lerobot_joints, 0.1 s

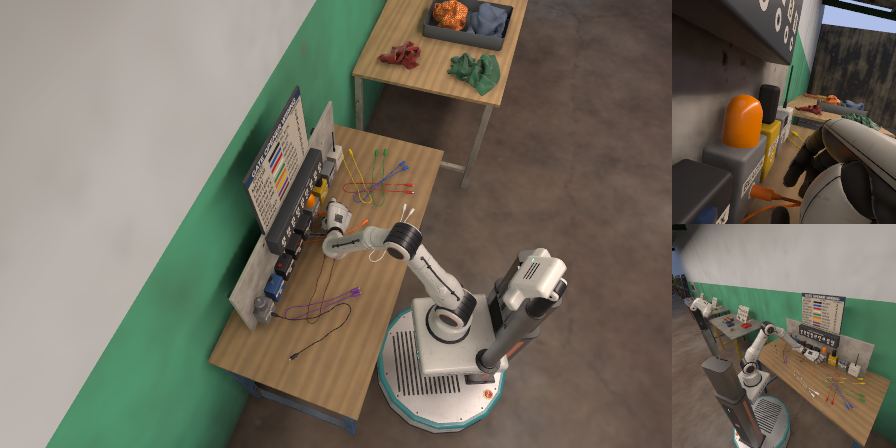R joints 35 34 110 -118 59 154, 513 -532 44, 29 -50 -81, -40 -84 37, 14, tips 24 42 154, 24 92 156, 9 62 105, -14 57 93, -30 56 85. Torso joints 466. Base. Camera 426 547 1819, 2 -50 -87, -100 5 -5
{"j1.pos": 34.7, "j2.pos": 33.9, "j3.pos": 110.1, "j4.pos": -117.8, "j5.pos": 58.6, "j6.pos": 154.5, "grip.pos": 10, "thumb_x.pos": 24.4, "thumb_y.pos": 41.6, "thumb_z.pos": 154.3, "index_x.pos": 24.3, "index_y.pos": 92.2, "index_z.pos": 156.3, "middle_x.pos": 9.2, "middle_y.pos": 61.7, "middle_z.pos": 105.1, "ring_x.pos": -13.8, "ring_y.pos": 57.2, "ring_z.pos": 93.2, "little_x.pos": -30.2, "little_y.pos": 55.6, "little_z.pos": 84.5, "t1.pos": 466.4, "forward.pos": 0.0, "left.pos": 0.0, "turn_left.pos": 0.0}

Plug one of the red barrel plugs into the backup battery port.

{"j1.pos": 36.7, "j2.pos": 27.0, "j3.pos": 116.1, "j4.pos": -118.3, "j5.pos": 52.8, "j6.pos": 152.4, "grip.pos": 10, "thumb_x.pos": 24.4, "thumb_y.pos": 41.5, "thumb_z.pos": 154.6, "index_x.pos": 24.1, "index_y.pos": 92.1, "index_z.pos": 156.3, "middle_x.pos": 8.8, "middle_y.pos": 62.0, "middle_z.pos": 104.7, "ring_x.pos": -13.8, "ring_y.pos": 56.8, "ring_z.pos": 93.8, "little_x.pos": -29.6, "little_y.pos": 55.9, "little_z.pos": 85.2, "t1.pos": 466.6, "forward.pos": -0.1, "left.pos": 0.0, "turn_left.pos": 0.0}
